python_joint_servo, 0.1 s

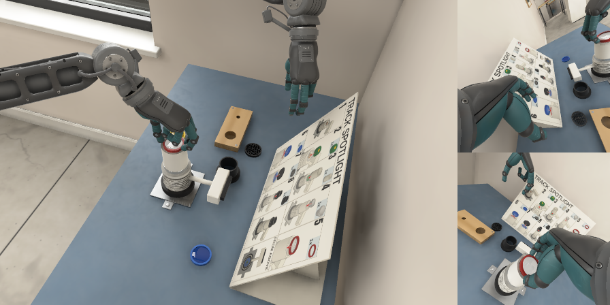R joints 40 43 -65 109 29 -63 46, 515 -122 175, -1 -1 -100, 95 31 -1, 43, tips 15 15 125, 23 73 125, 6 73 125, -10 43 56. L joints 48 16 -33 60 54 -68 -36, 678 135 202, -2 3 -100, -62 79 3, 71, tips 15 -4 125, 23 -90 126, 6 -90 126, -10 -40 66. Torso joints 503. Base. Camera 893 -536 788, -32 56 -76, 84 54 4
right.servo_j([0.701, 0.757, -1.126, 1.908, 0.500, -1.101, 0.797])
right.gripper.move(0.043)
right.move_thumb(0.015, 0.015, 0.125)
right.move_index(0.023, 0.073, 0.125)
right.move_middle(0.006, 0.073, 0.125)
right.move_ring(-0.010, 0.043, 0.056)
left.servo_j([0.833, 0.274, -0.583, 1.046, 0.944, -1.185, -0.622])
left.gripper.move(0.071)
left.move_thumb(0.015, -0.004, 0.125)
left.move_index(0.023, -0.090, 0.126)
left.move_middle(0.006, -0.090, 0.126)
left.move_ring(-0.010, -0.040, 0.066)
torso.move(0.503)
base.move(0.000, 0.000, 0.000)

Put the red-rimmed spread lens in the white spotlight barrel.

right.servo_j([0.698, 0.755, -1.127, 1.904, 0.498, -1.098, 0.797])
right.gripper.move(0.044)
right.move_thumb(0.015, 0.013, 0.125)
right.move_index(0.023, 0.075, 0.125)
right.move_middle(0.006, 0.075, 0.125)
right.move_ring(-0.010, 0.042, 0.056)
left.move_thumb(0.015, -0.005, 0.125)
left.move_index(0.024, -0.090, 0.126)
left.move_middle(0.007, -0.091, 0.126)
